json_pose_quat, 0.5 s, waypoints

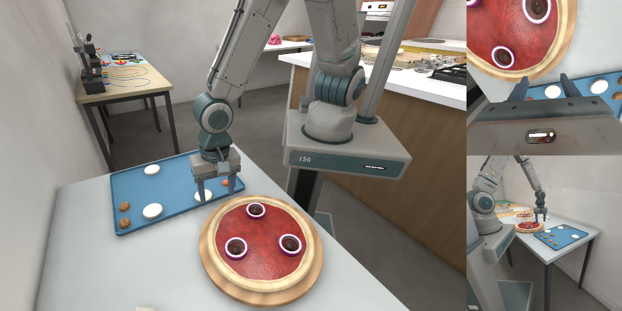R 374 -294 885, 1 0 -100, 56 -83 1, 66. Base. Camera 771 -159 1285, -81 -19 -56, -22 98 -1
{"arm": {"position": [0.374, -0.294, 0.885], "rotation": [0.003, 0.957, 0.290, 0.003], "gripper": 0.066}, "base": [0.000, 0.000, 0.000]}

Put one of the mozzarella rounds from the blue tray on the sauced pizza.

{"arm": {"position": [0.320, -0.357, 0.848], "rotation": [0.003, 0.940, 0.342, 0.001]}}
